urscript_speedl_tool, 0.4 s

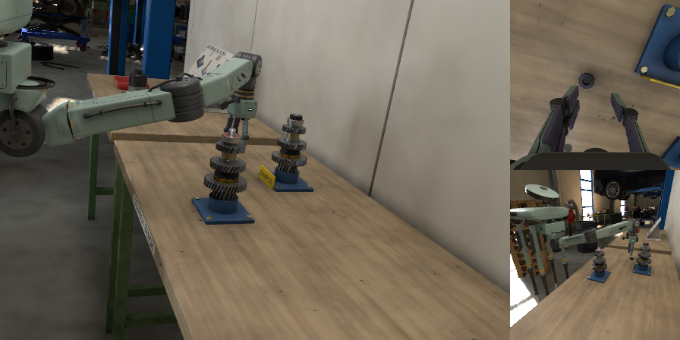R 1 422 1549, -1 100 0, 59 0 -81, 54. Base. Camera 496, 4 30 95, 99 -14 0

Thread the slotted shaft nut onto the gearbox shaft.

speedl(in_tool([0.026, -0.033, 0.024, -0.02, 0.00, -0.04]), a=5)
rq_move(141)
set_base([0.000, 0.000, 0.000])
